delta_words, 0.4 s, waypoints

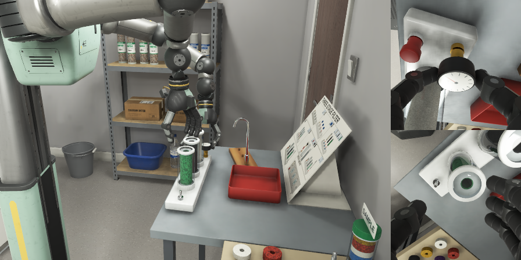R -41 354 925, 4 100 3, 72 -4 70, 65, tips 0 -42 145, 23 40 147, 0 40 146, -23 40 147. L 44 496 1177, 1 94 -35, 100 0 3, 33, tips 0 27 145, 23 -95 136, 0 -24 146, -23 -96 135. Base. Camera 1429, 0 34 94, 100 0 0

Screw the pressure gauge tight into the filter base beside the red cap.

R right 0 tipaway 0 close 1t500500500i500501500m500500500r500500500 L right 1 near 1 cw 49 tipright 1 close 15t500478492i500510506m500531487r500508506 B500500500
